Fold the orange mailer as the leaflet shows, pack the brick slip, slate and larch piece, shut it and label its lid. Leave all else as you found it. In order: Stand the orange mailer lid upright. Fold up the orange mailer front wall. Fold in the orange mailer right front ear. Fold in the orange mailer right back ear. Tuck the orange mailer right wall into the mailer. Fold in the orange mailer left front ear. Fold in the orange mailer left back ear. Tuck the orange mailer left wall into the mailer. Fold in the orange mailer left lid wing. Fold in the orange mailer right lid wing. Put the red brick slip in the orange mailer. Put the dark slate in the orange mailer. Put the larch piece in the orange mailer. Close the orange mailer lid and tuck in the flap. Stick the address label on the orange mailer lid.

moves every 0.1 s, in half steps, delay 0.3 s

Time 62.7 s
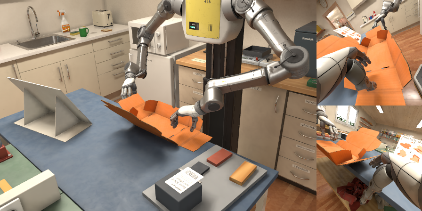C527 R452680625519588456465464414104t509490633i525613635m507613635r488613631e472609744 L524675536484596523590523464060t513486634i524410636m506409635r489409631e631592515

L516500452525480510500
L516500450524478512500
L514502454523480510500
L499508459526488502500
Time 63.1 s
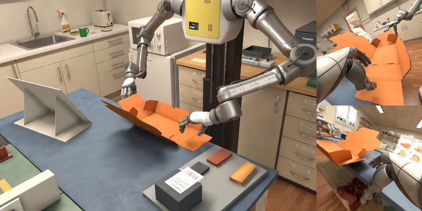C527 R452680625519588456465464414104t509490633i525613635m507613635r488613631e471609744 L529674525473589536592535484061t512488634i525410636m507410635r489409631e638597520

L477512466530496493500
L465512468530498489500
L464512470529498486500e422512479
L468514473529500486500e418510481
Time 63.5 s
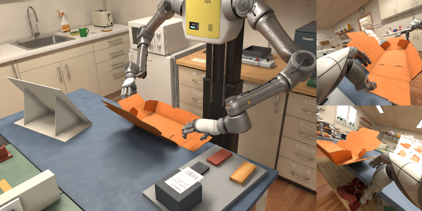C527 R452680625519588456465464414104t509490633i525613635m507613635r488613631e471609744 L528675516467580550592538500062t512488634i525410636m507410635r489409631e634604523

L468512471528500488500
L468512471528500488500
L466512470529500486500
L467514468529498486500
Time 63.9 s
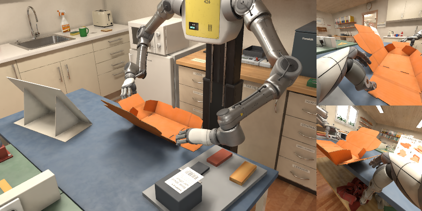C527 R452680625519588456465464414104t509490633i525613635m507613635r488613631e471609744 L521678511473571564595530507062t512488634i525410636m507410635r489409631e622606521

L465514476526498488500
L463512514515500492500
L461510554
L464508571
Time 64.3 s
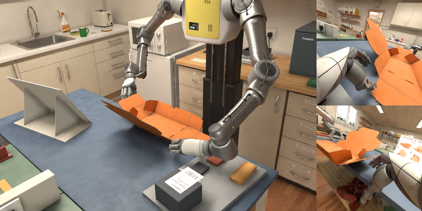C527 R452680625519588456465464414104t509490633i525613635m507613635r488613631e471609745 L515680505478558579597519514062t512488634i525410636m507410635r489409631e600609520

L464504569
L470502558495498503500
L477502545493500507500
L488506526490500511500
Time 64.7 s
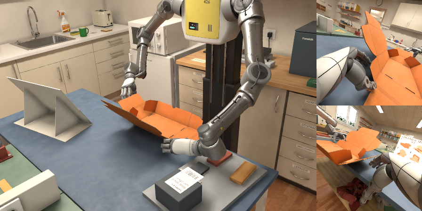C527 R452680625519588456465464414104t509490633i525613635m507613635r488613631e472609745 L505682517480555581598516514062t512488634i525410636m507410635r489409631e595613523

L498514512490500513500
L505516505492498509500
L504518503
L500518502497500504500t499503501
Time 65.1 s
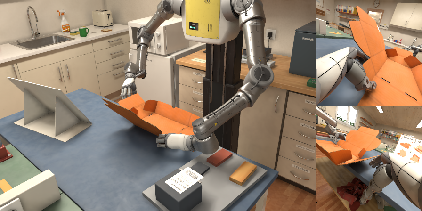C527 R452680625519588456465464414104t509490633i525613635m507613635r488613631e471609744 L502683523477558578597522512061t512487634i525410636m507410635r489409631e598615525

Lt499504501
L502518502495500505500t499505501
L503516505490500513500
L505514507482500521500t499505500
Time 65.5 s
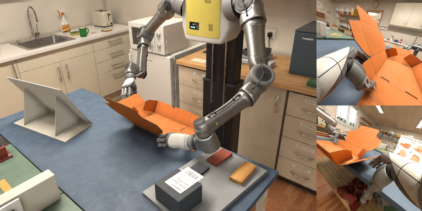C527 R452680625519588456465464414104t509490633i525613635m507613635r488613631e471609744 L502683523477559578597522512060t513486634i525410636m507410635r489409631e598615525

L507512509478500525500t499506500
L507514509478500525500
L507514507479500527500t499507501
L505514507479500527500t499508501
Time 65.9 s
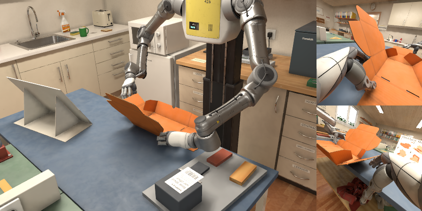C527 R452680625519588456465464414104t509490633i525613635m507613635r488613631e471609744 L503682524472564572595530510059t513485634i525410636m507410635r489409631e603616526

L505514507477498527500t498509500i501501499
L503514509479500527500t498512500
L505512509480500525500t498514500
L505512509480500525500t497515501
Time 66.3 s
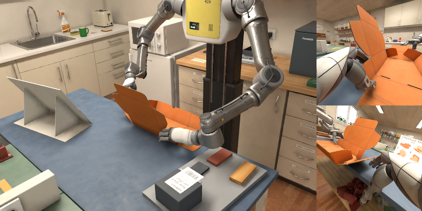C527 R452680625519588456465464414104t509490633i525613635m507613635r488613631e471609744 L504681524463569562589545504056t513482634i525409636m507410635r489409631e610619529

L505512509480500525500t497517501
L503512507480500525500t497518500
L503512507480502523500t497519500
L503512507480502521500t497521500i500500501
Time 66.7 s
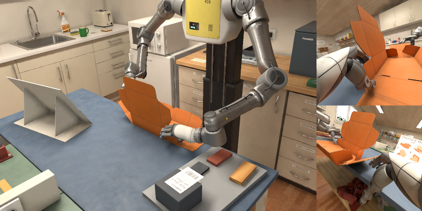C527 R452680625519588456465464414104t509490633i525613635m507613635r488613631e471609744 L505681525453571552582557497055t513482634i525410635m507410635r489409631e615623533

L503512505487500516500t496522499
Lt496524499
L500514502t496525498
Lt496526498
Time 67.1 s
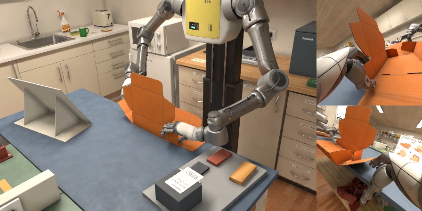C527 R452680625519588456465464414104t509490633i525613635m507613635r488613631e471609744 L505680526444571544575566489055t513482634i524410636m507410635r489409631e618626538

R503498496 Lt496526498i501500500
R514482488495504503500 Lt496526498
R528466478489510504500 Lt496525498
R535458473487512506500 Li502499500
R539458472489512508500 Lt496524497
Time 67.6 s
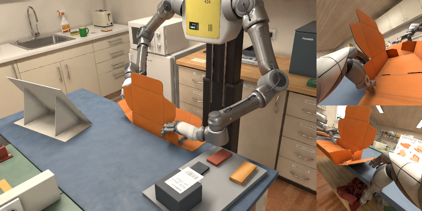C527 R452679625519588455464464414104t509490633i525613635m507613635r488613631e473610745 L505680526444570544574566490057t513484634i524411636m507410635r489409631e618626538

R550462470494520509500 Li502499499
R562466468502530511500 Lt497522498
R568466468506534511500 Lt497519499
R568466468506534511500e634560459 Lt497517499
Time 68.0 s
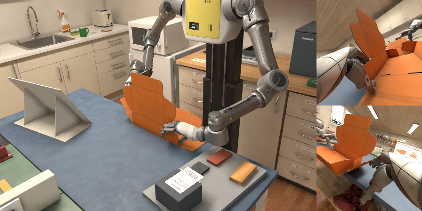C527 R460671619510584447459455420104t509490633i525613635m507613635r488613631e489619745 L505680526444570544574566490058t513484633i525410636m507410635r489409631e618626538

R560476469504532511500e634552447 Lt498515499
R549486472502530511500i501499500 Lt498515499
R543492473503528509500
R543494473503528509500i502500500 Li501500501
